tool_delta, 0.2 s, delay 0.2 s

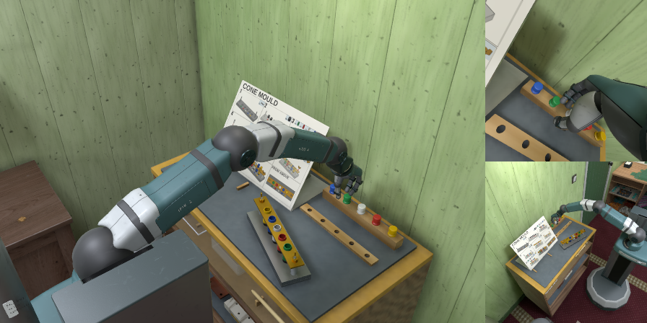R 295 950 1093, -8 100 -1, 82 8 57, 29, tips 15 26 124, 24 69 125, 6 69 125. Base. Camera 1918, -1 60 80, 100 1 0

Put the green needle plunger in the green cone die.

R513535513491495491506t500496501i500502500m500503500 B500500500
